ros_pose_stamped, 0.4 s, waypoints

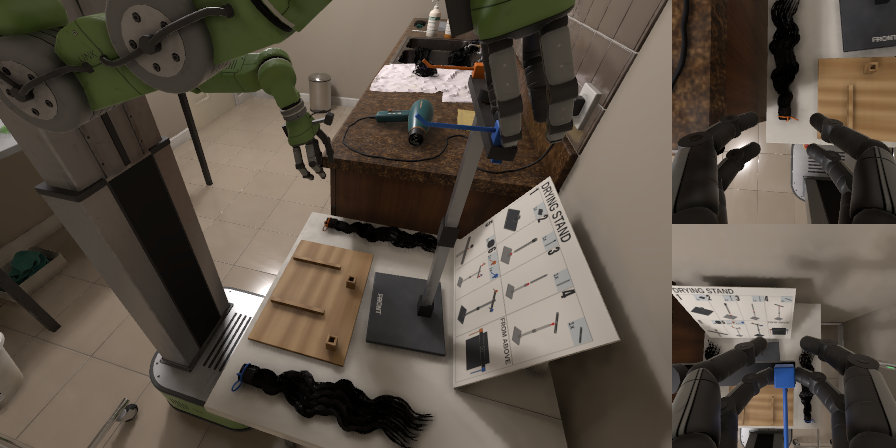R 674 -128 520, 41 0 -91, 4 -100 2, 33, tips 19 -24 147, 18 24 146, -18 16 145, -18 -16 145. L 328 214 220, 35 9 -93, -1 -99 -10, 52, tips 19 34 147, 18 -34 146, -18 -34 146, -18 34 146. Base. Camera 575 -477 650, -21 73 -65, 96 28 0
right_pose: {position: {x: 0.6735, y: -0.1278, z: 0.5199}, orientation: {x: 0.978, y: 0.023, z: 0.208, w: 0.006}}
right_gripper: {position: 0.0326}
right_thumb: {thumb_x: 0.0186, thumb_y: -0.0241, thumb_z: 0.1465}
right_index: {index_x: 0.0184, index_y: 0.0245, index_z: 0.1464}
right_middle: {middle_x: -0.0184, middle_y: 0.0163, middle_z: 0.1453}
right_ring: {ring_x: -0.0184, ring_y: -0.0161, ring_z: 0.1447}
left_pose: {position: {x: 0.3284, y: 0.2142, z: 0.2197}, orientation: {x: -0.983, y: 0.013, z: -0.176, w: 0.050}}
left_gripper: {position: 0.0516}
left_thumb: {thumb_x: 0.0187, thumb_y: 0.0337, thumb_z: 0.1466}
left_index: {index_x: 0.0184, index_y: -0.0339, index_z: 0.1464}
left_middle: {middle_x: -0.0184, middle_y: -0.0335, middle_z: 0.1465}
left_ring: {ring_x: -0.0184, ring_y: 0.0336, ring_z: 0.1464}
base: {forward: 0.0000, left: 0.0000, turn_left: 0.000}

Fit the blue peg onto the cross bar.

right_pose: {position: {x: 0.6740, y: -0.1275, z: 0.5192}, orientation: {x: 0.978, y: 0.023, z: 0.207, w: 0.006}}
right_gripper: {position: 0.0559}
right_thumb: {thumb_x: 0.0186, thumb_y: -0.0361, thumb_z: 0.1465}
right_index: {index_x: 0.0184, index_y: 0.0365, index_z: 0.1464}
right_middle: {middle_x: -0.0184, middle_y: 0.0281, middle_z: 0.1442}
right_ring: {ring_x: -0.0184, ring_y: -0.0274, ring_z: 0.1436}
left_pose: {position: {x: 0.3289, y: 0.2144, z: 0.2195}, orientation: {x: -0.983, y: 0.012, z: -0.176, w: 0.050}}
left_gripper: {position: 0.0518}
left_thumb: {thumb_x: 0.0187, thumb_y: 0.0339, thumb_z: 0.1466}
left_index: {index_x: 0.0184, index_y: -0.0342, index_z: 0.1464}
left_middle: {middle_x: -0.0184, middle_y: -0.0338, middle_z: 0.1465}
left_ring: {ring_x: -0.0184, ring_y: 0.0338, ring_z: 0.1464}
base: {forward: 0.0000, left: 0.0001, turn_left: 0.000}
